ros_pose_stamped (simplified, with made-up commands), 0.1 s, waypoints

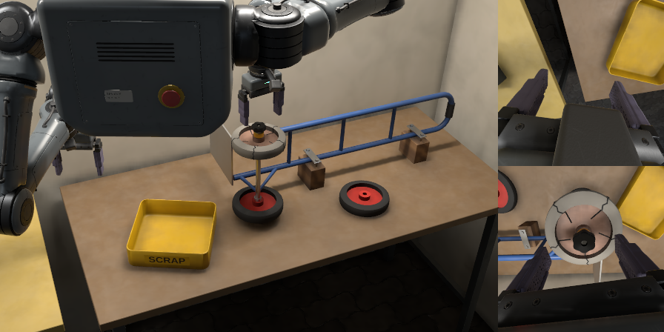R 370 -223 345, 0 0 -100, -53 85 0, 94. L 217 236 271, 0 0 -100, 0 -100 0, 94. Base. Camera -1124 -209 1242, 81 1 -58, 1 -100 0
right_pose: {position: {x: 0.3695, y: -0.2230, z: 0.3446}, orientation: {x: -0.278, y: 0.960, z: 0.001, w: 0.002}}
right_gripper: {position: 0.0940}
left_pose: {position: {x: 0.2171, y: 0.2357, z: 0.2709}, orientation: {x: 1.000, y: 0.000, z: 0.000, w: 0.000}}
left_gripper: {position: 0.0940}
base: {forward: 0.0000, left: 0.0000, turn_left: 0.000}

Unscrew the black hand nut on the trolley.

right_pose: {position: {x: 0.3690, y: -0.2181, z: 0.3102}, orientation: {x: -0.200, y: 0.980, z: 0.000, w: 0.001}}
right_gripper: {position: 0.0580}
left_pose: {position: {x: 0.2175, y: 0.2361, z: 0.2709}, orientation: {x: 1.000, y: 0.000, z: 0.000, w: 0.000}}
base: {forward: 0.0001, left: 0.0001, turn_left: 0.000}
